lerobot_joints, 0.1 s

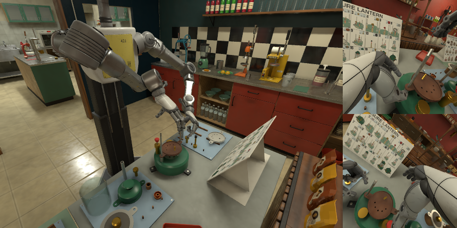R joints 92 33 -113 128 38 -76 131, 512 4 269, -5 -1 -100, 100 0 -5, 104, tips 6 -30 123, 25 131 122, 6 132 123, -11 131 119. L joints 24 55 -71 101 -35 -10 150, 521 117 142, -1 -77 -63, -100 1 1, 25, tips 14 -22 134, 17 -80 135, 7 -47 80, -11 -44 71. Torso joints 892. Base. Camera 980 -506 700, -59 65 -48, 74 67 0
{"right_j1.pos": 92.4, "right_j2.pos": 33.0, "right_j3.pos": -113.0, "right_j4.pos": 128.4, "right_j5.pos": 38.4, "right_j6.pos": -75.9, "right_j7.pos": 130.6, "right_grip.pos": 100, "right_thumb_x.pos": 6.4, "right_thumb_y.pos": -30.0, "right_thumb_z.pos": 123.4, "right_index_x.pos": 24.5, "right_index_y.pos": 131.5, "right_index_z.pos": 122.2, "right_middle_x.pos": 6.1, "right_middle_y.pos": 131.6, "right_middle_z.pos": 122.8, "right_ring_x.pos": -11.0, "right_ring_y.pos": 131.4, "right_ring_z.pos": 118.8, "left_j1.pos": 23.8, "left_j2.pos": 55.0, "left_j3.pos": -70.7, "left_j4.pos": 100.7, "left_j5.pos": -34.7, "left_j6.pos": -9.8, "left_j7.pos": 149.6, "left_grip.pos": 25, "left_thumb_x.pos": 13.8, "left_thumb_y.pos": -21.7, "left_thumb_z.pos": 133.8, "left_index_x.pos": 16.6, "left_index_y.pos": -79.7, "left_index_z.pos": 135.5, "left_middle_x.pos": 6.8, "left_middle_y.pos": -46.9, "left_middle_z.pos": 80.4, "left_ring_x.pos": -10.7, "left_ring_y.pos": -43.9, "left_ring_z.pos": 71.2, "t1.pos": 892.3, "forward.pos": 0.0, "left.pos": 0.0, "turn_left.pos": 0.0}

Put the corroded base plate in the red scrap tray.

{"right_j1.pos": 88.3, "right_j2.pos": 29.3, "right_j3.pos": -115.0, "right_j4.pos": 123.5, "right_j5.pos": 34.6, "right_j6.pos": -74.9, "right_j7.pos": 131.9, "right_grip.pos": 100, "right_thumb_x.pos": 6.5, "right_thumb_y.pos": -29.8, "right_thumb_z.pos": 123.2, "right_index_x.pos": 24.5, "right_index_y.pos": 131.4, "right_index_z.pos": 122.3, "right_middle_x.pos": 6.1, "right_middle_y.pos": 131.6, "right_middle_z.pos": 122.9, "right_ring_x.pos": -11.0, "right_ring_y.pos": 131.4, "right_ring_z.pos": 118.9, "left_j1.pos": 23.2, "left_j2.pos": 54.5, "left_j3.pos": -70.2, "left_j4.pos": 101.0, "left_j5.pos": -32.1, "left_j6.pos": -10.1, "left_j7.pos": 146.4, "left_grip.pos": 24, "left_thumb_x.pos": 14.2, "left_thumb_y.pos": -21.6, "left_thumb_z.pos": 133.6, "left_index_x.pos": 16.5, "left_index_y.pos": -79.9, "left_index_z.pos": 135.5, "left_middle_x.pos": 6.8, "left_middle_y.pos": -46.9, "left_middle_z.pos": 80.5, "left_ring_x.pos": -10.7, "left_ring_y.pos": -43.9, "left_ring_z.pos": 71.3, "t1.pos": 894.2, "forward.pos": 0.0, "left.pos": 0.0, "turn_left.pos": 0.0}
